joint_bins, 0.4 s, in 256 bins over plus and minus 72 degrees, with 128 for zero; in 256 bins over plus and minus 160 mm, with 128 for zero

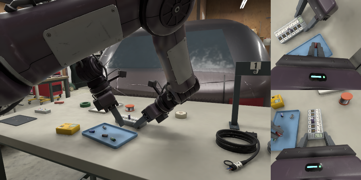R joints -51 135 7 82 22 51 -88, 585 -283 19, 19 72 -67, 97 -25 0, 55. L joints 97 -13 -85 69 -73 -8 118, 481 -247 57, 26 -35 -90, -80 -60 0, 8. Torso joints 596. Camera -19 -510 275, 91 37 -19, 37 -93 -3

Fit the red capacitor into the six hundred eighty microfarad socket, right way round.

128 128 128 128 128 128 128 103 128 155 126 141 132 163 58 0 129
